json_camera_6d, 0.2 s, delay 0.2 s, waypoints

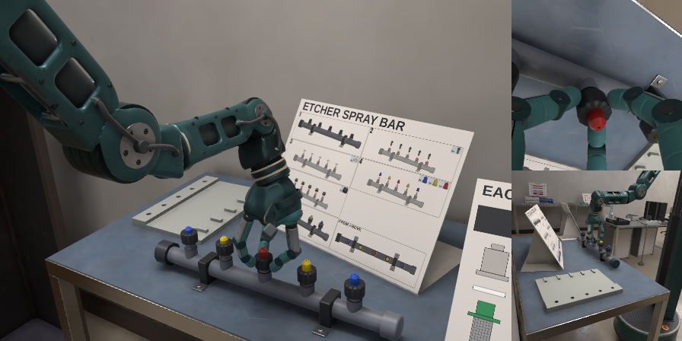R 12 150 892, -14 86 49, -81 -39 45, 29, tips 0 -26 153, 17 10 153, -20 12 154. Base. Camera 556, -6 -93 -37
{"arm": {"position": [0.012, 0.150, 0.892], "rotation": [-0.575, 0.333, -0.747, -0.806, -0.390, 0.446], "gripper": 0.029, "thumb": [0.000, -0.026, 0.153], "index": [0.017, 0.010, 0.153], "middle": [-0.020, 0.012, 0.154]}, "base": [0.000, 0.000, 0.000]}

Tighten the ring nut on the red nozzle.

{"arm": {"position": [0.012, 0.150, 0.893], "rotation": [-0.998, 0.048, 0.028, -0.005, -0.581, 0.814], "gripper": 0.011, "thumb": [0.000, 0.001, 0.139], "index": [-0.011, -0.007, 0.133], "middle": [0.012, -0.008, 0.131]}, "base": [0.000, 0.000, -0.001]}
